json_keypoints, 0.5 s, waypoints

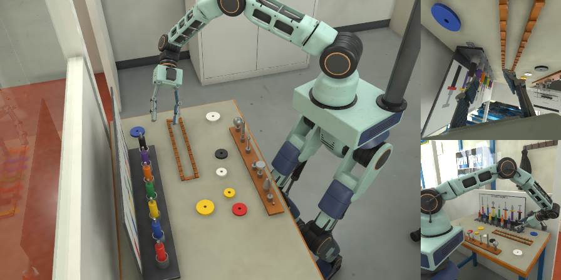R 461 -355 107, 51 66 -56, -86 32 -41, 67. Base. Camera 891 630 946, -39 -63 -67, -83 56 -4
{"arm": {"points": [400.2, -433.7, 173.9, 498.5, -368.9, 124.6, 423.9, -341.2, 89.1]}, "base": [0.0, 0.0, 0.000]}

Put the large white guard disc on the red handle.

{"arm": {"points": [372.4, -437.9, 187.2, 441.1, -350.7, 124.1, 371.0, -372.9, 77.3]}, "base": [-0.1, -0.1, 0.000]}
